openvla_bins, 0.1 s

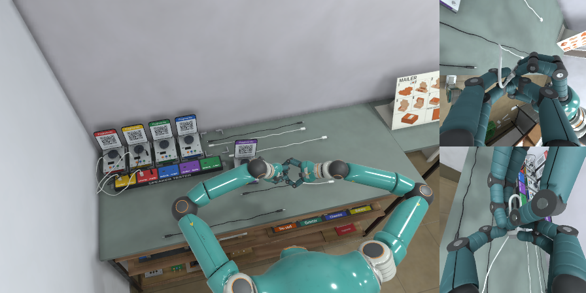R 275 116 1335, -78 11 61, -20 -98 -7, 14, tips 0 -18 129, 12 14 131, -12 14 130. L 272 121 1313, 58 17 80, 66 -68 -33, 0, tips 0 6 144, 12 -11 147, -12 1 143. Base. Camera 1388, -1 -59 -80

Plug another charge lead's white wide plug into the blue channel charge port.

128 128 128 128 128 128 45 128 127 128 128 130 128 128 129 128 128 128 128 128 128 128 0 128 128 128 128 128 128 128 128 127 128 128 128
